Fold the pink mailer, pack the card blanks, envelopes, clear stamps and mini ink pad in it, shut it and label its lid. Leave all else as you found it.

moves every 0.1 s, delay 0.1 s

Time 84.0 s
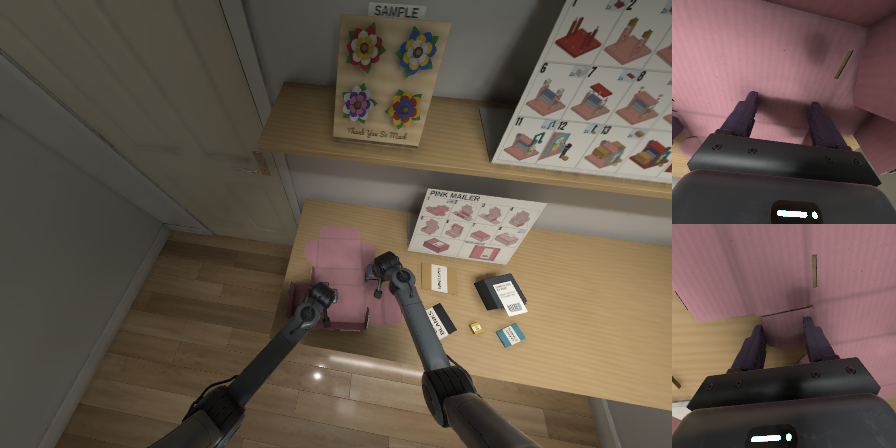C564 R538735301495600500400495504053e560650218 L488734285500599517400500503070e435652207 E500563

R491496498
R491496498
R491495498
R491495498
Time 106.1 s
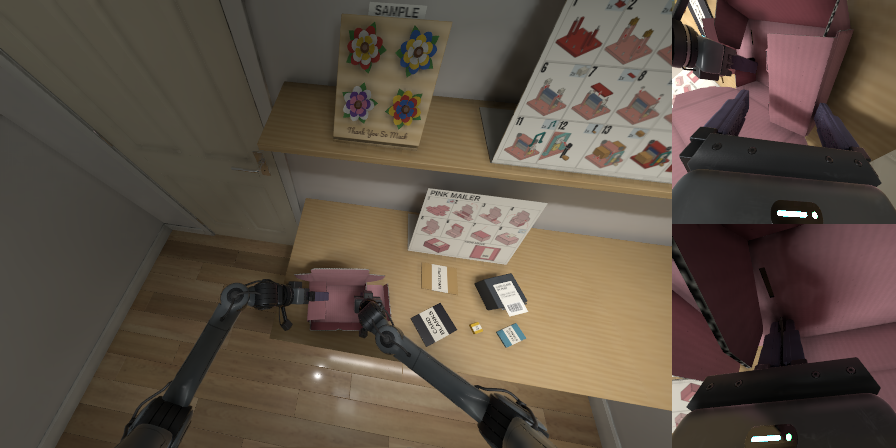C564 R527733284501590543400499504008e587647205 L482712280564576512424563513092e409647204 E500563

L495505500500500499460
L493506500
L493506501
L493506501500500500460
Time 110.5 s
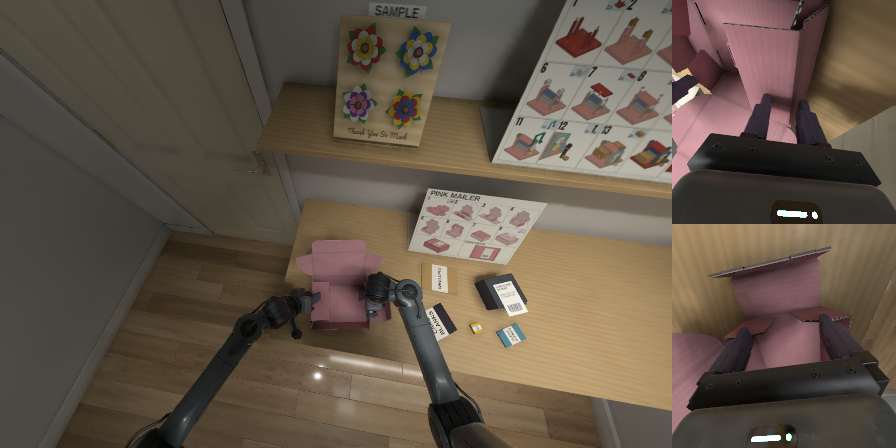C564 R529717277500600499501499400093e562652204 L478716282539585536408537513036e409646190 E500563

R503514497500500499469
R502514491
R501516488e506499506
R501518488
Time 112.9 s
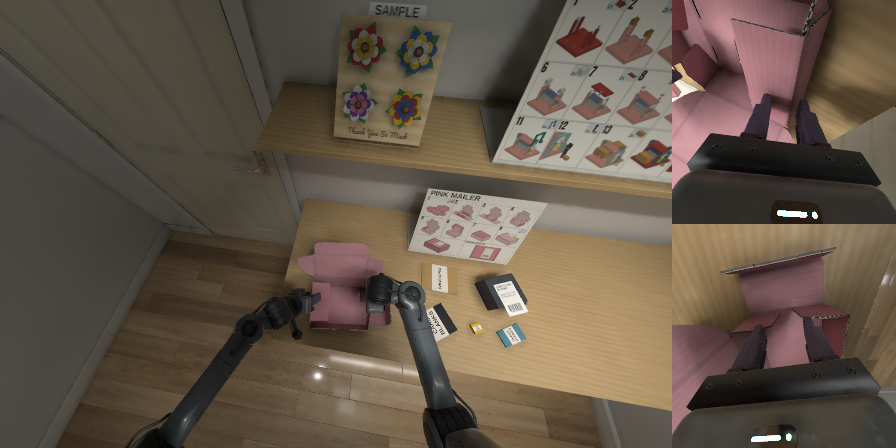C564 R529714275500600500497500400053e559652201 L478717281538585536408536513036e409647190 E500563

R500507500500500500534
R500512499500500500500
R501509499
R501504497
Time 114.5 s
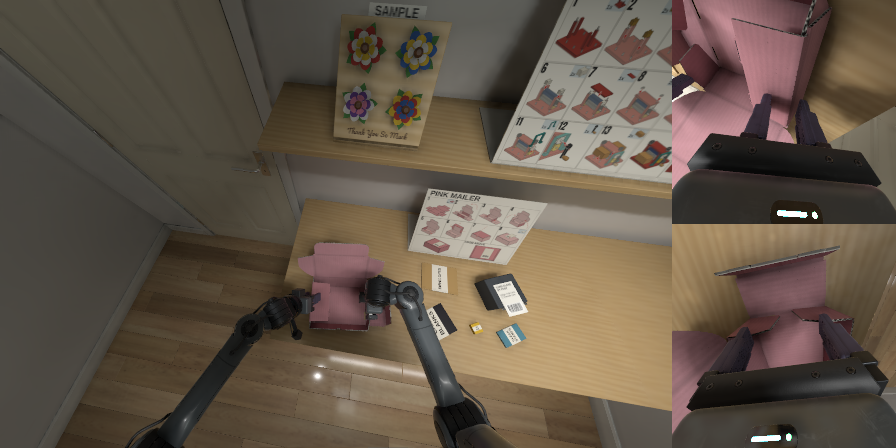C564 R529717276500600501496501400088e565652203 L478717281538585536408536513036e409647190 E500563

R501513491
R500515490
R500516490
R500518490
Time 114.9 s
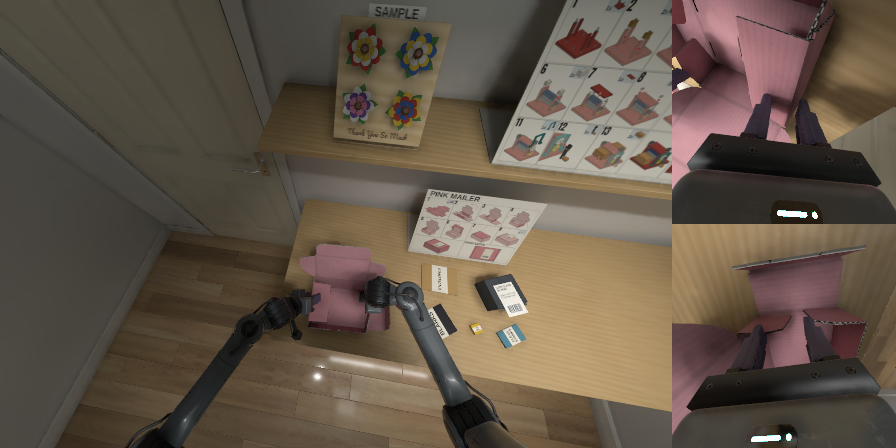C564 R529717277500600505496505400053e570651204 L478717281538585536408536513036e409647190 E500563

R500519490
hold
R501519490
hold
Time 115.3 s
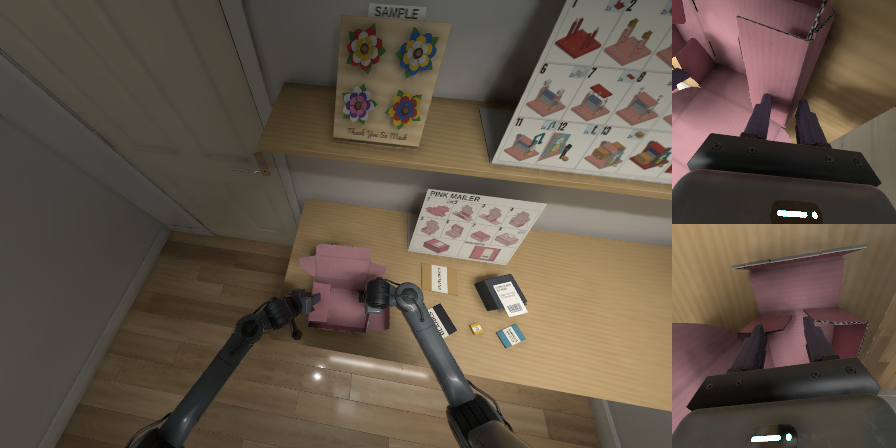C564 R529718277500600506496506400053e572651204 L478717281538585536408536513036e409647190 E500563

hold
R501519490
hold
hold
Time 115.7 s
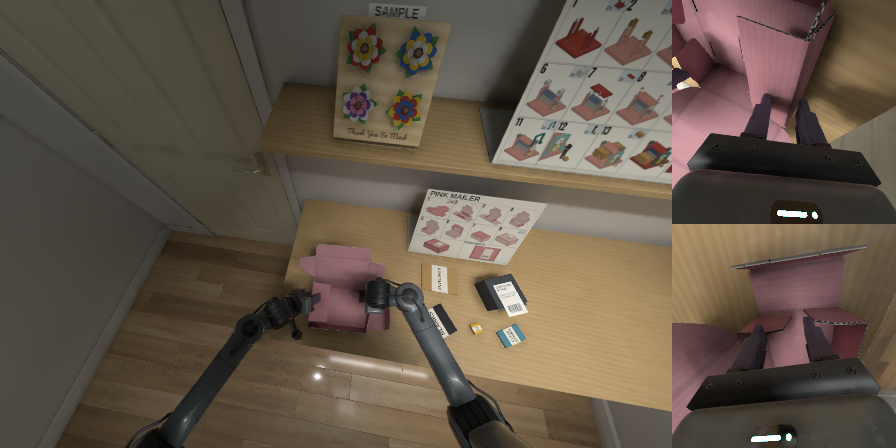C564 R529718277500600506496506400053e572651204 L478717281538585536408536513036e409647190 E500563

hold
R501512490
R500505490
R499494487494502500500
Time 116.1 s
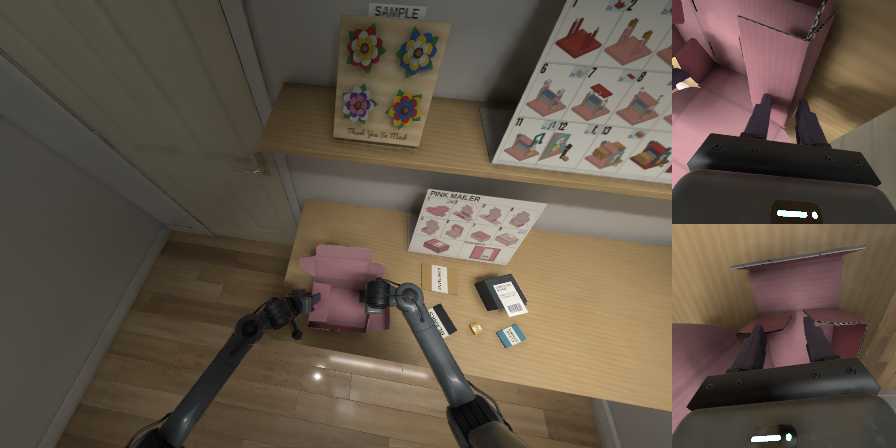C564 R529717277500600505496505400054e572651204 L478717281538585536407536513036e409647190 E500563

R499482488496506500500
R499486491
hold
hold
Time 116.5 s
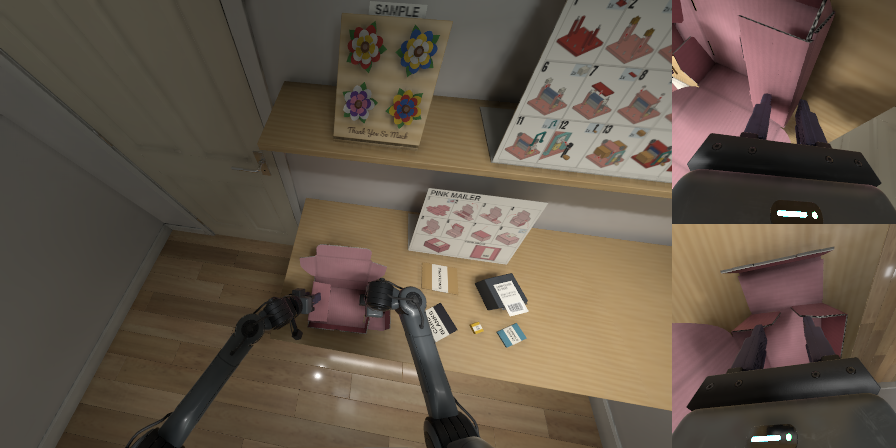C564 R528713272500600501491500400053e558652197 L478717281538585536407535513036e409647190 E500563

R500500500
hold
hold
hold
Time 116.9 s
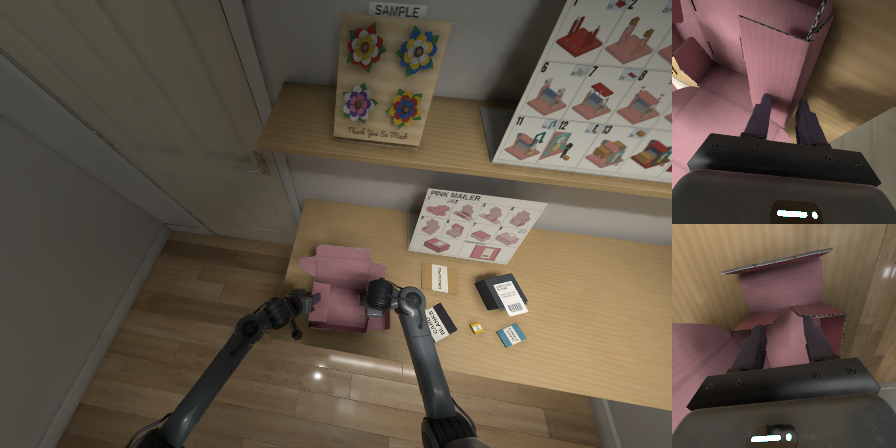C564 R528713272500600500491500400053e557652197 L478717281538585536407535513036e409647190 E500563

R500504500500500500537
R500507500
hold
R500503499
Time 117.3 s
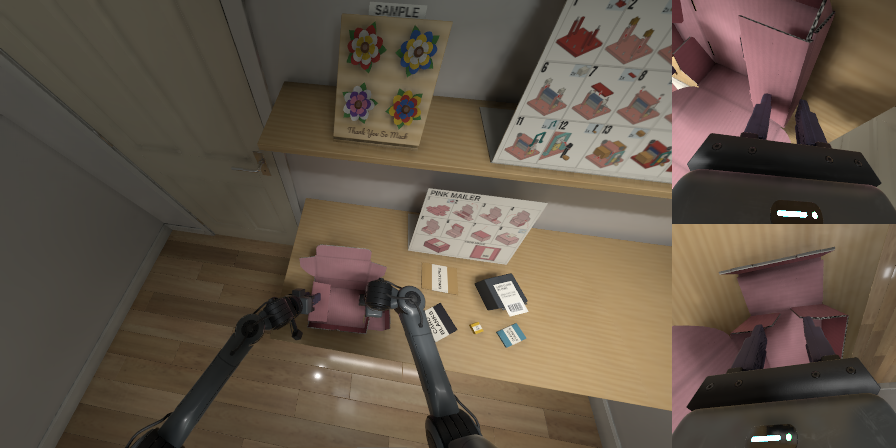C564 R529714272500600500491500400053e560652198 L478717281538585536407535513036e409647190 E500563

R500507499
R501511499
R500509499
R500505498
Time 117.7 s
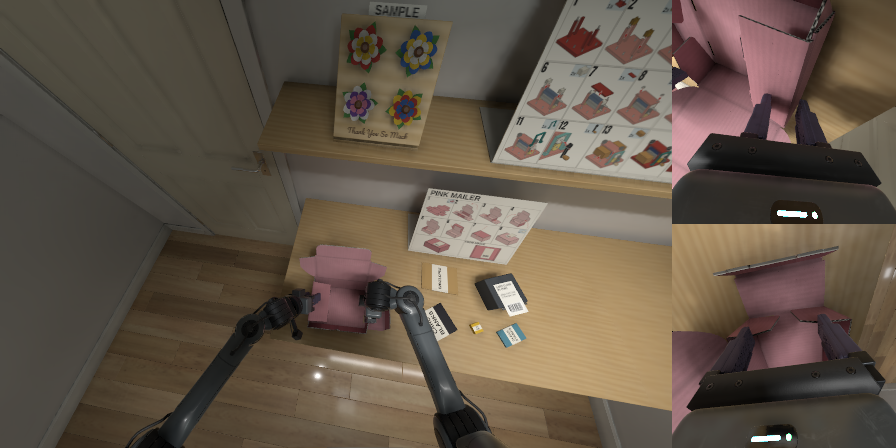C564 R529717272500600500491500400089e564652200 L478717281538585536407535513036e409647190 E500563

hold
hold
R500505497500500500463
R500506497
R500508497
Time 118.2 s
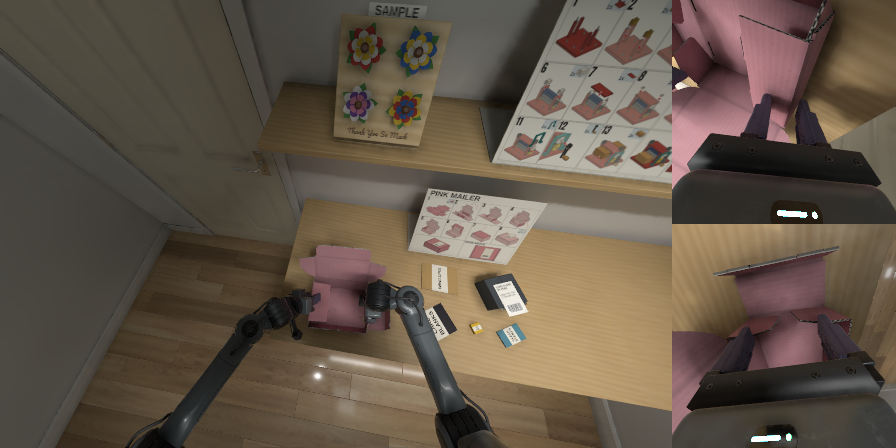C564 R529717272500600501491501400089e565652200 L478717281538585536407535513036e409647190 E500563

R500510497
R500509497
R500507498
R500507498
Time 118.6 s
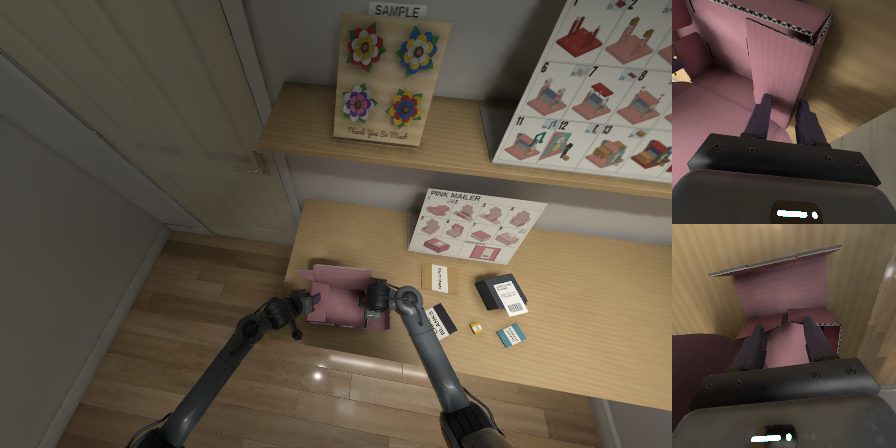C564 R528719272500600501491501400051e568651201 L478718281537586536407535513036e409647190 E500563

R500509498
R500510498
R500512497
hold
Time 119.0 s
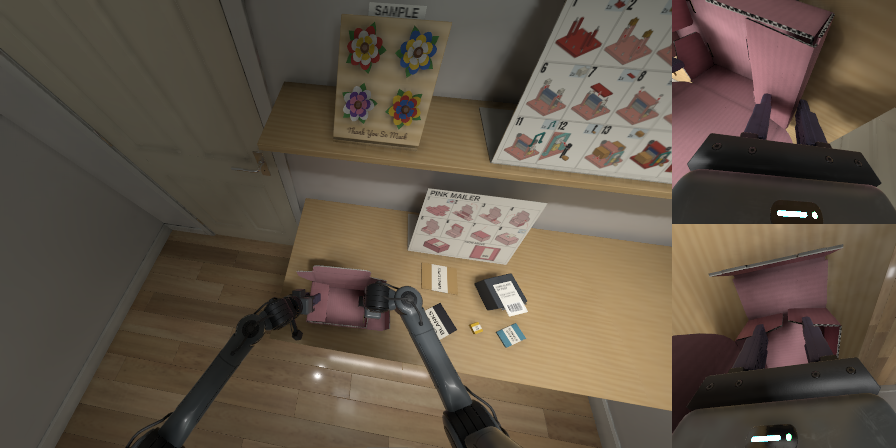C564 R528719272500600501491501400050e570651202 L478718281537586536407535513036e409647190 E500563

hold
hold
hold
hold
L500501501502504504500
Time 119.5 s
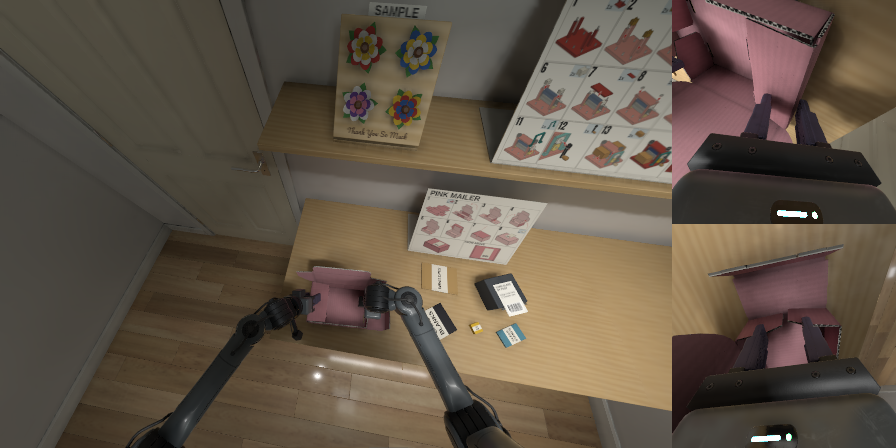C564 R528719272500600502491502400049e570651202 L478718281537586536407535513036e409647190 E500563

L502502503504508509500
L502503504507503511500
L501504505510496511500
L500505503510494512500
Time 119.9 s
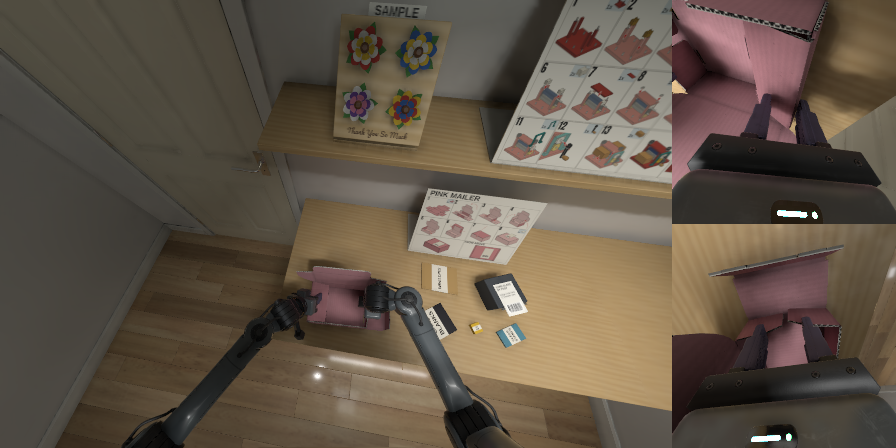C564 R528719272500600502491502400049e570651202 L479719282528587541404522520036e408646193 E500563

L500506502510493512500
L499508501510493510500
L499511501508495508500
L499517500505497505500
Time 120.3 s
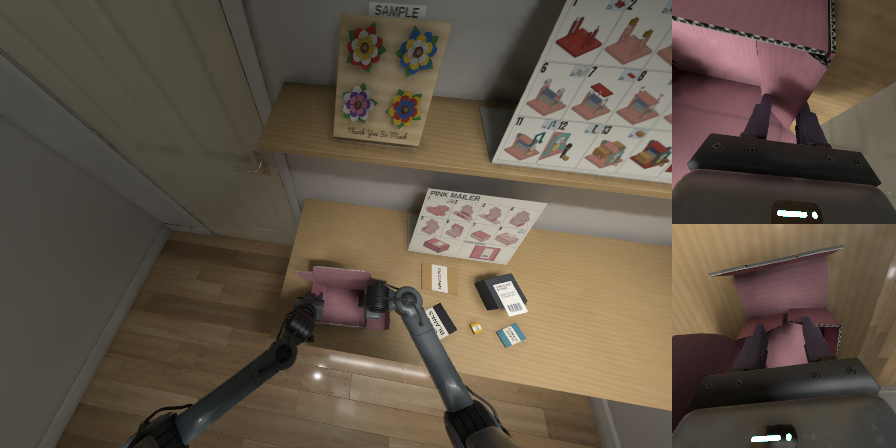C564 R528719272500600502491502400049e570651202 L479722283510583555401504512036e410647196 E500563

L499521500
L500516499
hold
hold
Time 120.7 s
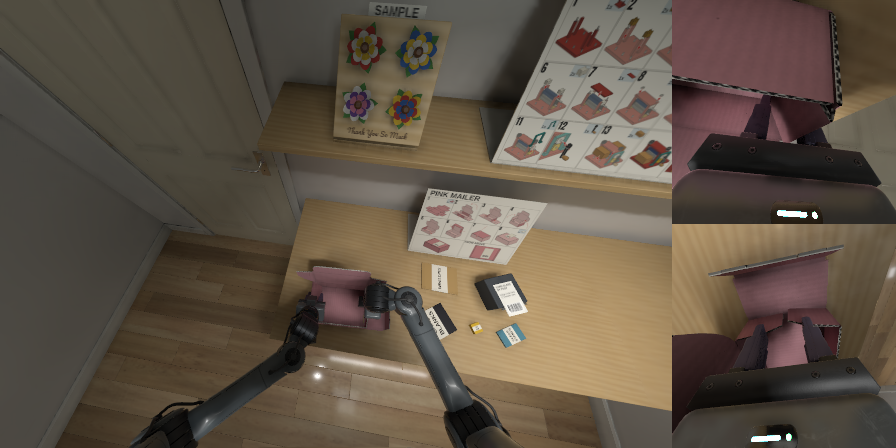C564 R528719272500600502491502400049e570651202 L479728283506581558401500511036e414649198 E500563

hold
L497501500500500500490
L494503500500500500490
L492503501500500500490
L491503501500499501480
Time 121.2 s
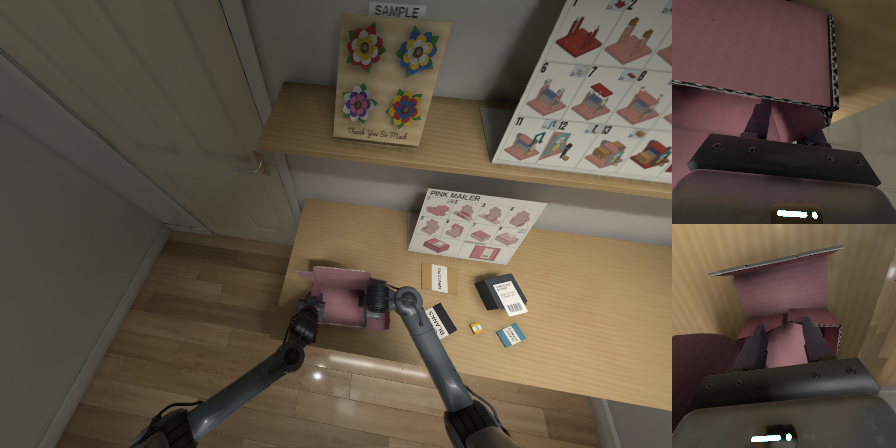C564 R528719272500600502491502400049e570651202 L478729283507581558401501511032e413648198 E500563

L492502501
hold
L496505500500500501500
L498509500
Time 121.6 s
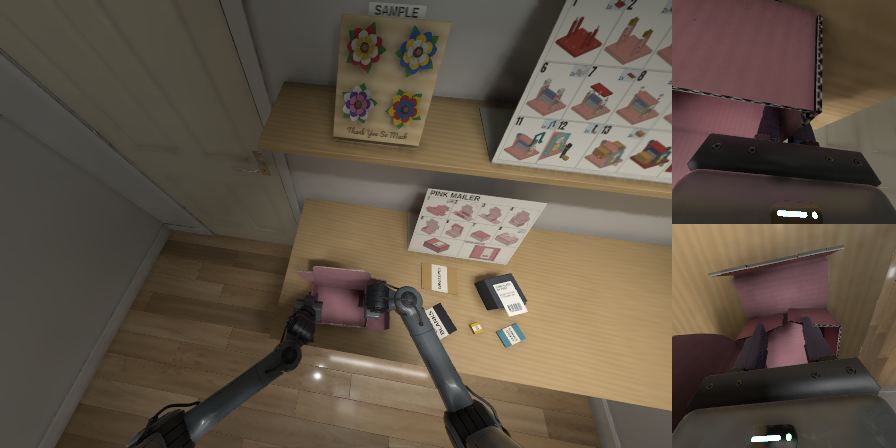C564 R528719272500600502491502400049e570651202 L476729283507582558401501510016e412648197 E500563

L498511500
L498512500500500501495
L498513499
L499514499
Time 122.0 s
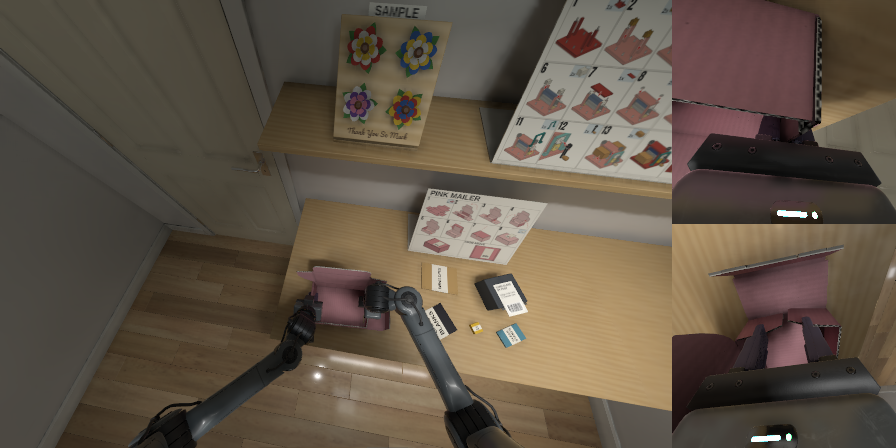C564 R529719272500600502491502400049e570651202 L476731284506581558400501510015e413648198 E500563

hold
L499512499
hold
hold
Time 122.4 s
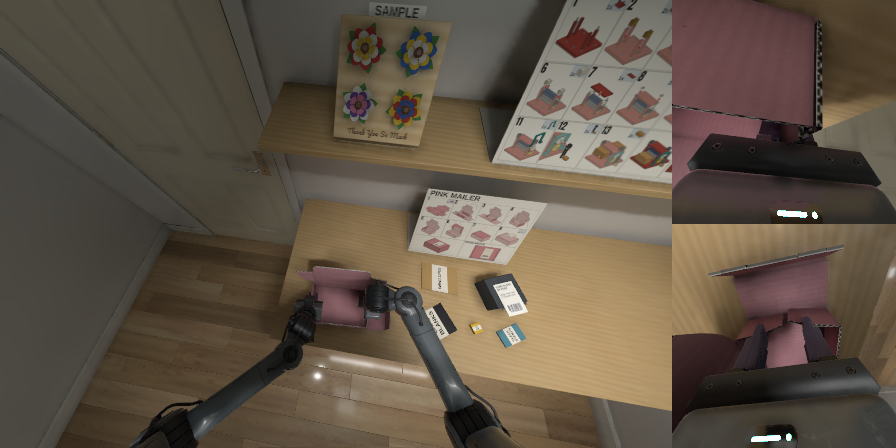C564 R529719272500600502491502400049e570651202 L476732284506582557400500509014e414649198 E500563

hold
hold
L499511499502501500495
hold
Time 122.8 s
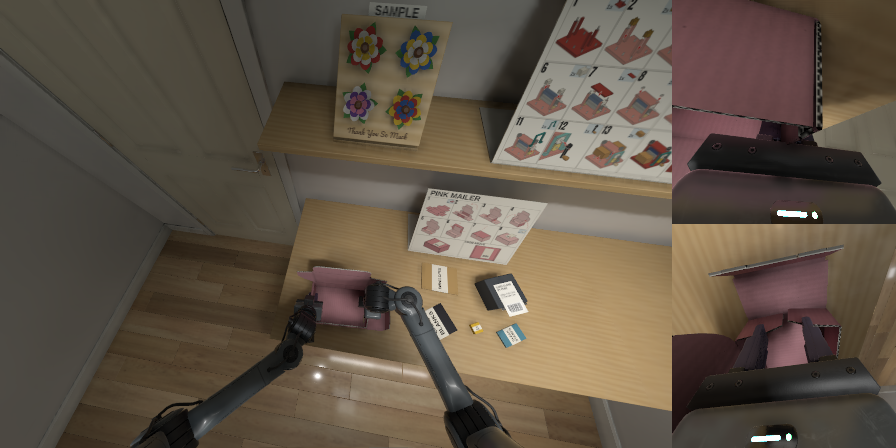C564 R528719272500600502491502400049e570651202 L476732284505582556400500509014e414649198 E500563

hold
hold
L500511500502502500504
hold
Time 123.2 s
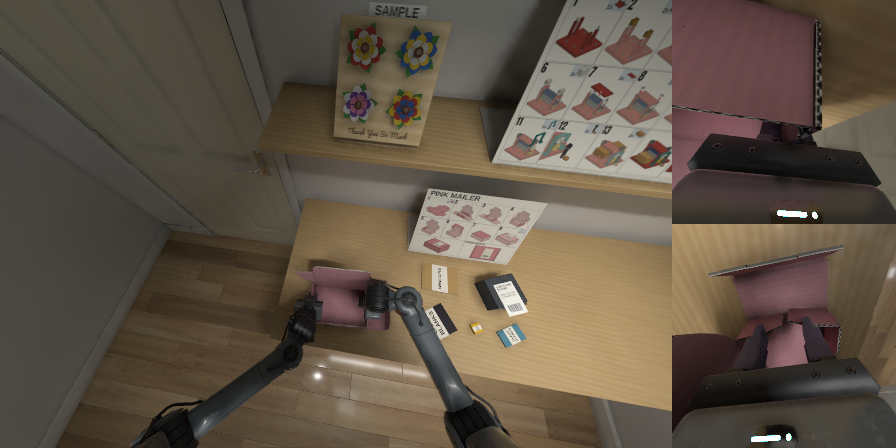C564 R528719272500600502491502400049e570651202 L476732284505582556400500509013e414649198 E500563

hold
hold
hold
L500512499
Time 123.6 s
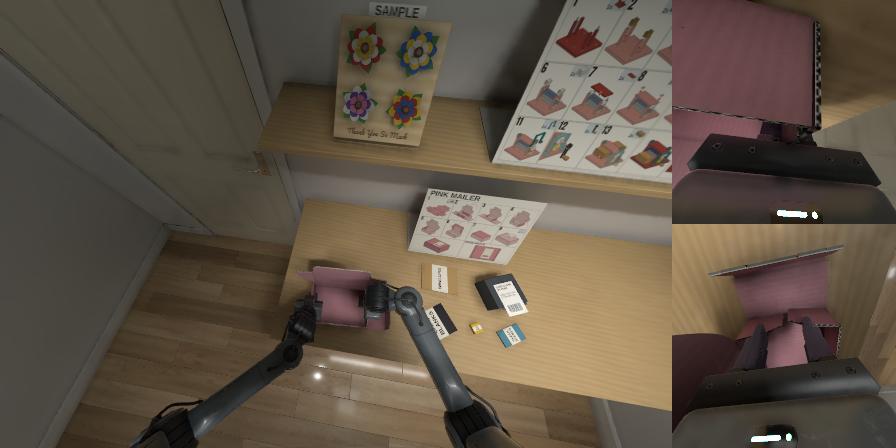C564 R529719272500600502491502400049e570651202 L476732284505583556400500510013e414649198 E500563

L500514499
L500516499
L500518499
hold
hold
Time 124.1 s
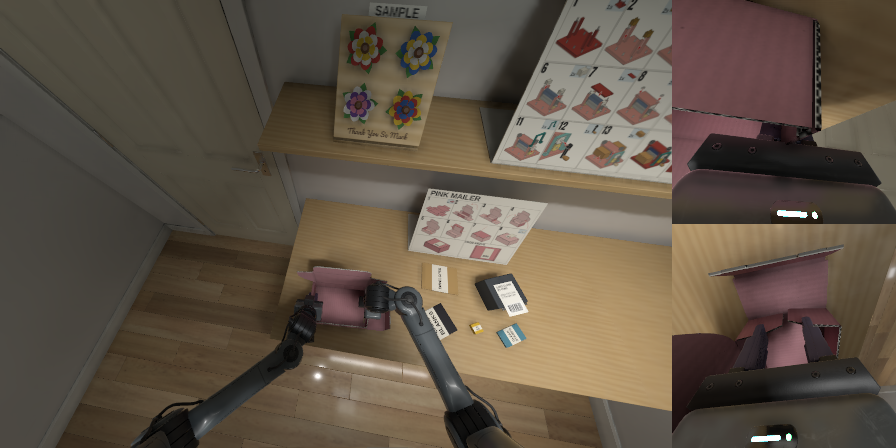C564 R529720272500600502491502400049e571651202 L476732284505583556400500509013e414649198 E500563

L500517499
hold
hold
hold
Re511498514
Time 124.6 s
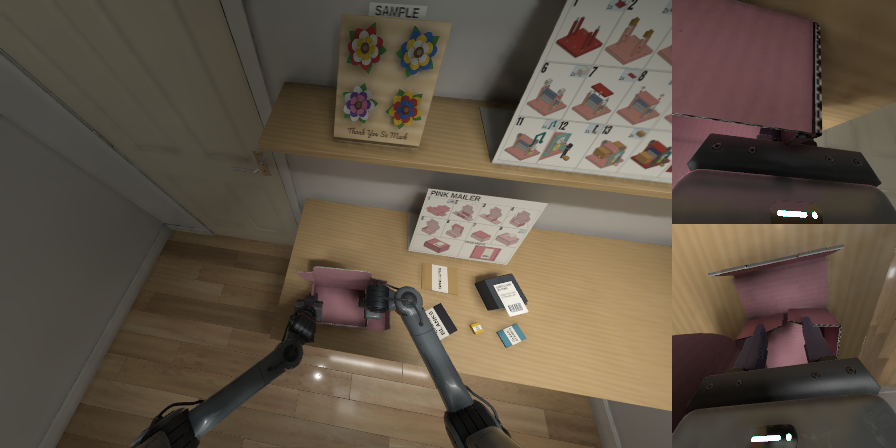C564 R529719272500600502491502400049e570651202 L476732284505583556400500510013e414649198 E500563

Re516496523
R500511498e520495526
Re522493526
Re523492527
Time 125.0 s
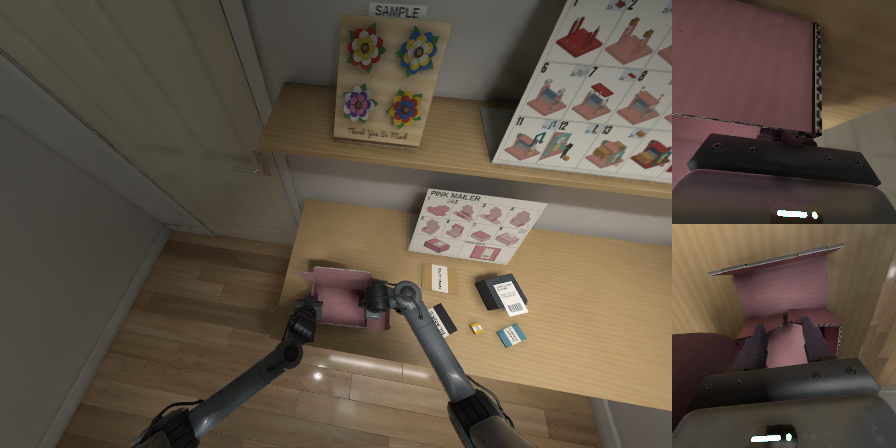C564 R528719272500600502491502400049e574650208 L476732284505583556400500510013e414649198 E500563

Re524490528
Re524489528
Re523487528
Re520486528
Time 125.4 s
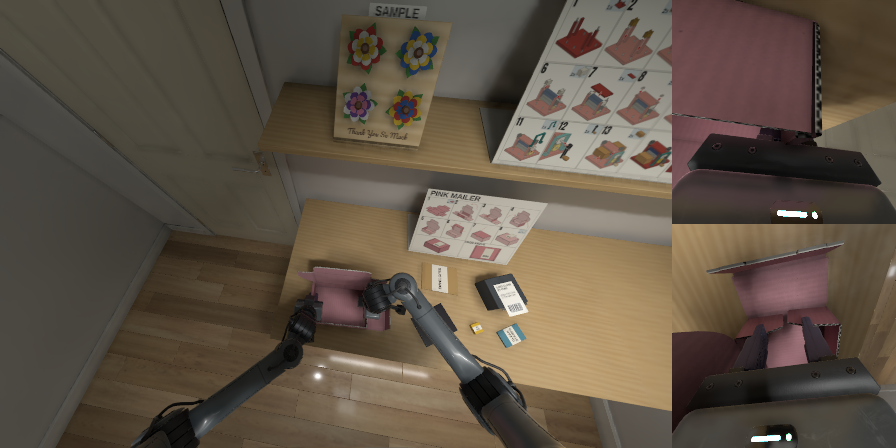C564 R528720272500600502491502400049e582647218 L476732284506583556400500510013e414649198 E500563

Re518485527
Re516485526
Re514484526
R503505498500502499540e512484523
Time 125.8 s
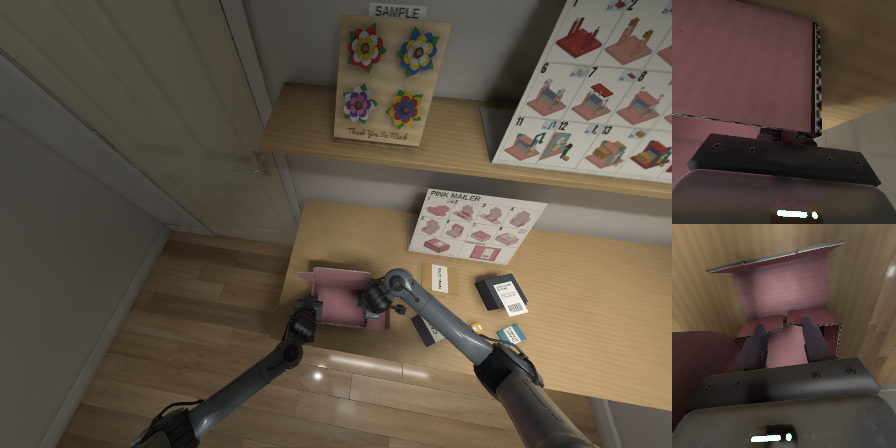C564 R528720272500600501491501400049e590641230 L476732284506583556400500510013e414649198 E500563

R504491498502508499540e511488514
R504481498505515500540e511490508
R502483500507523502540e511495499
R502491501507528503500e508503484
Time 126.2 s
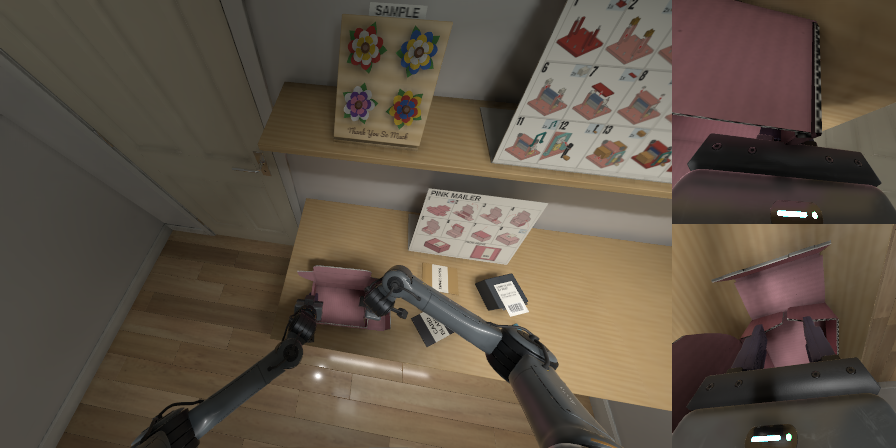C564 R529715272500600506479506402059e596635237 L476732284506583556400500510013e414649198 E500563

R503495500508531503500e506507477
R503496500508531503500
R503497500507530504500
R503497501506527505500
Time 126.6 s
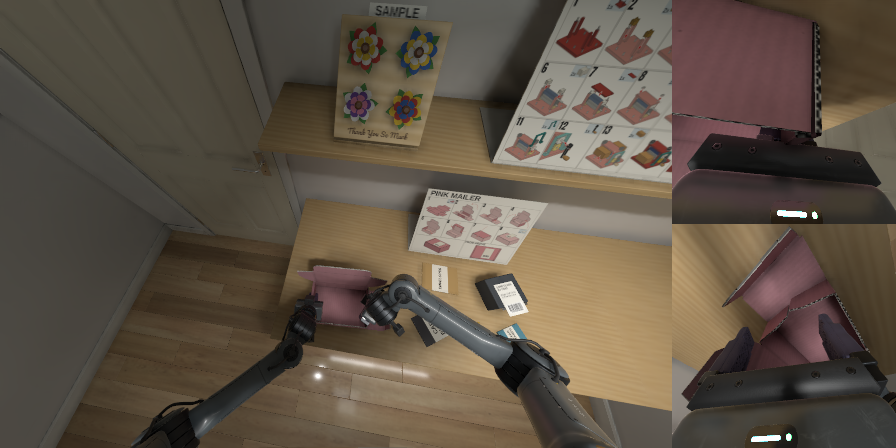C564 R529712273501599517437514423092e599637229 L476732284506583556401500510013e414649198 E500563

R503498500503523505500
R502499500501519506500
R501499501501517507500
R502499501501517506500
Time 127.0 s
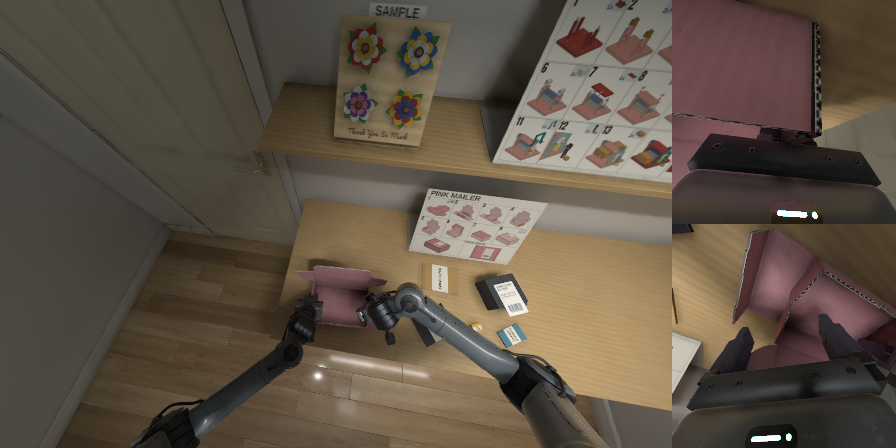C564 R530711273500598522413511452092e600639222 L476732284506583556401500510013e414649198 E500563

R502499500500517506500
R501499501500517507500
R502499500500518507500
R502499500500518507500e505500491
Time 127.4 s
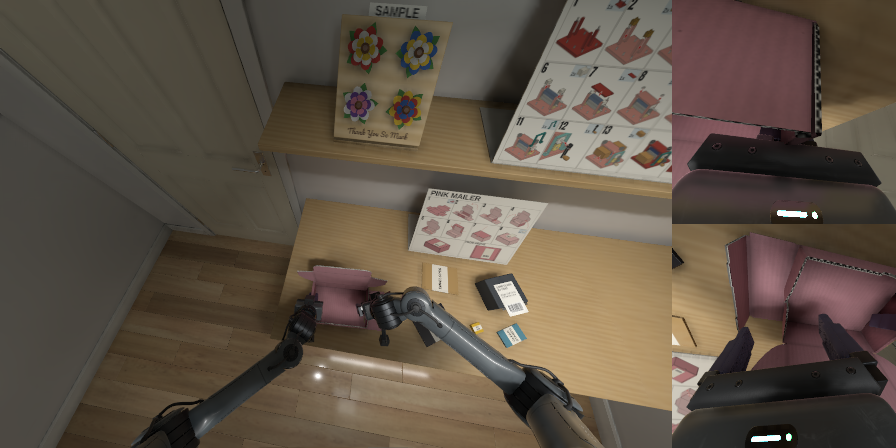C564 R530710274496597523403502477092e601639217 L476732284506583556401500510013e414649198 E500563

R502499501500517507500
R508500500499515506500
R522503496496510506500
R528513495492504505500
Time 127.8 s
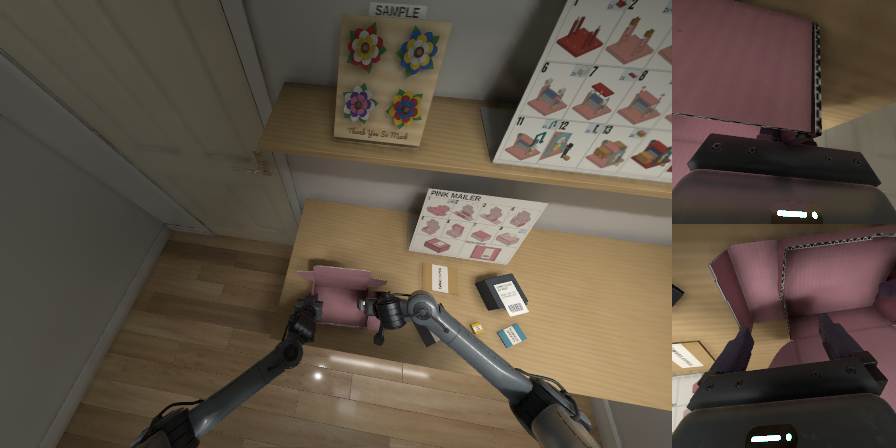C564 R532710274492597524400491503092e603640212 L476732284506583556401500510013e414649198 E500563

R516530497487502502500
R501542498485501499500
R495546499488500497500e473510522
R498541499493500496500e480505518
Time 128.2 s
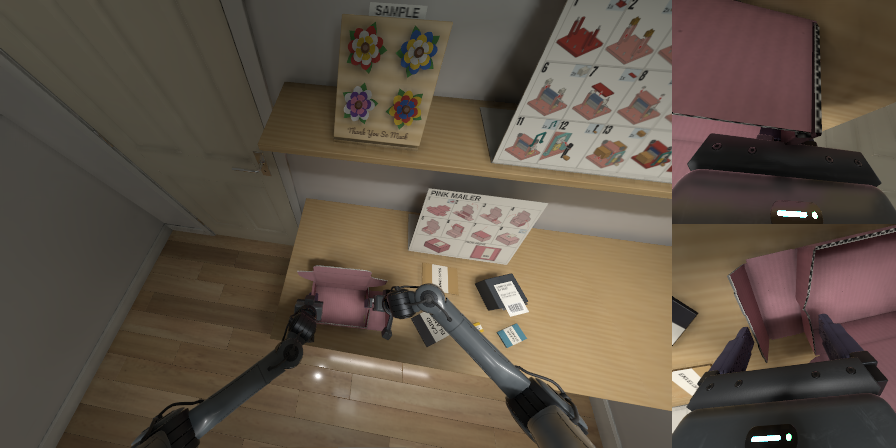C564 R538721273489599507401489510092e599641214 L476732284506583556401500510013e414649198 E500563

R500528499497500497500
R498515499
R491506500
R488501500
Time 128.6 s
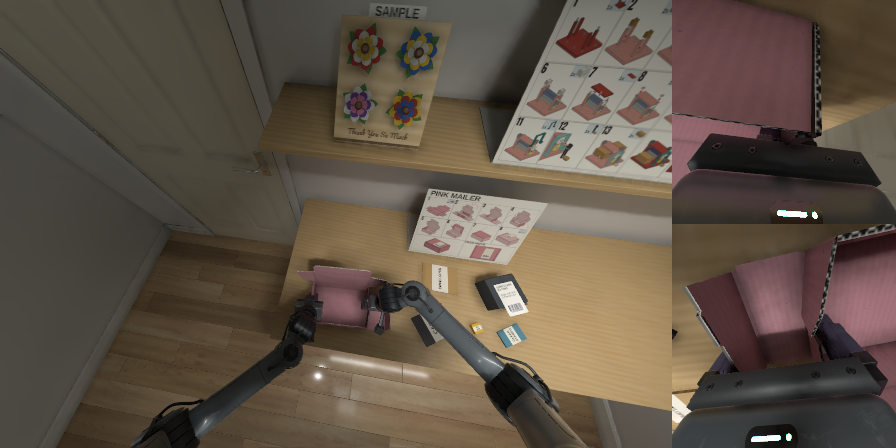C564 R537735273494600500401494510092e593643219 L476733284506583556401500510013e414649198 E500563

R489501500
R491499500
R491497500
R491494500
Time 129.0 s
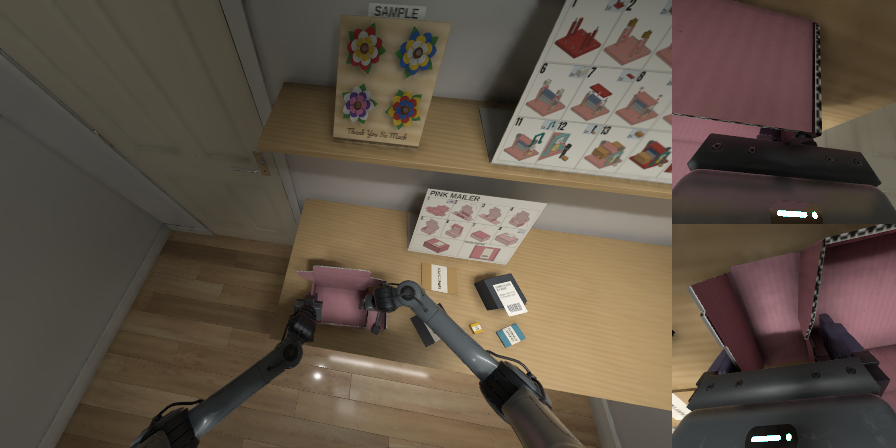C564 R535735273496600500401496510094e591644220 L476733284505583556401500510013e414649198 E500563

R491491500
R490490500
R489490500
R488488500
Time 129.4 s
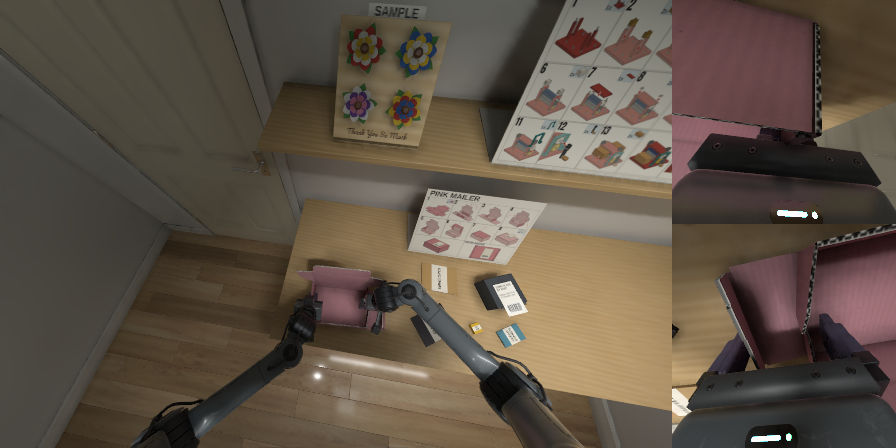C564 R535732273496600500401496511094e591644220 L476733284505583556401500510013e414649198 E500563

R486487501
R485486501
R483485501
R481486501502499506500
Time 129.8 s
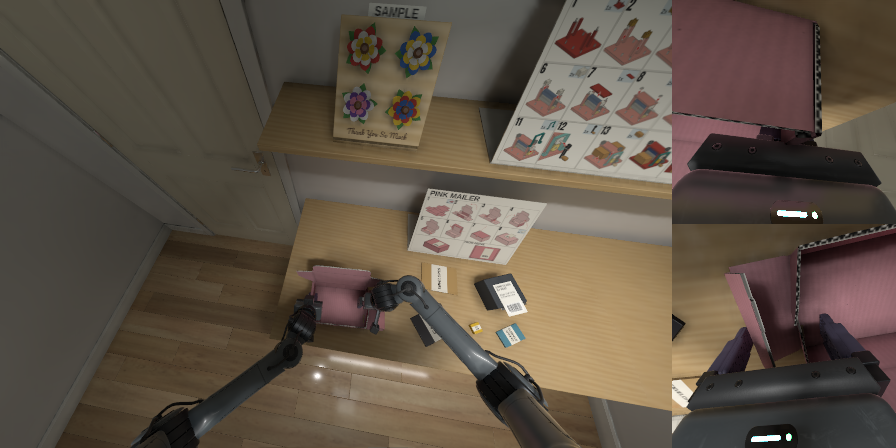C564 R533727274497600500401497511094e589644220 L476733284505583556401500510013e414649198 E500563

R480487501506499512500
R480488501508499517500
R485488500508499518500
R488488501507499518500
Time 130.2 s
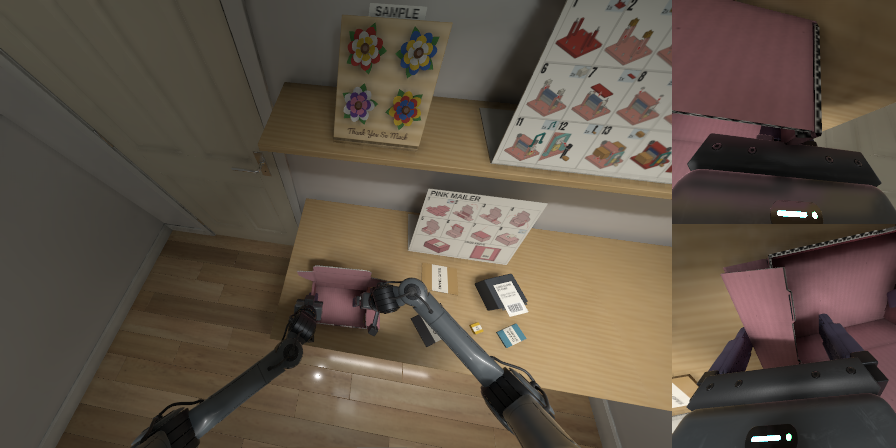C564 R527721274484599506402484509092e593644216 L476733284506583555401500510013e414649198 E500563

R491488501506498518500
R492489501506498517500
R494491500505498517500
R495492500505498517500 L500515499503500500500
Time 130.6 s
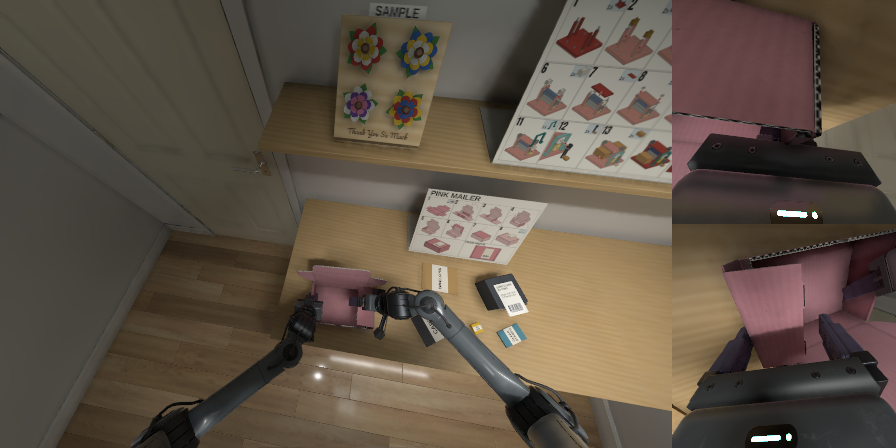C564 R522716275459590515409458504092e601641208 L476733284506583555401500510013e414649198 E500563

R496492500506498516500
R497494499505498514500
R499497499e506497498
Re503498502
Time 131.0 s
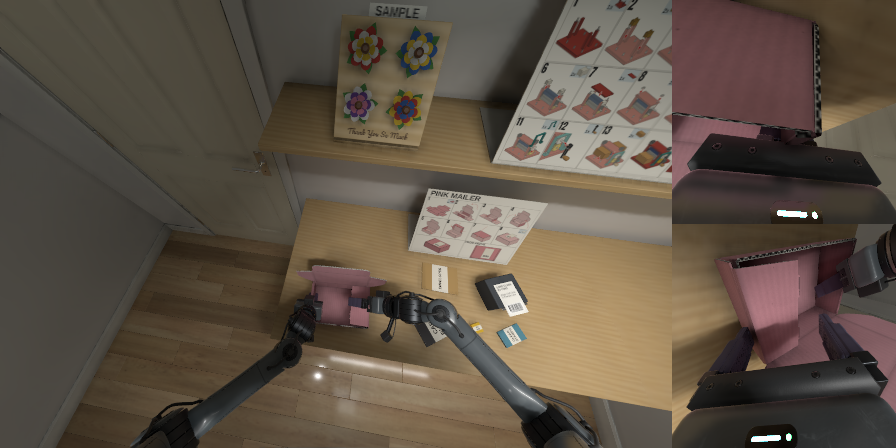C564 R520712275439577520421438497092e605639202 L476733284506583555401501510013e414649198 E500563

hold
hold
R502502499500500500460
R504504499500500500460
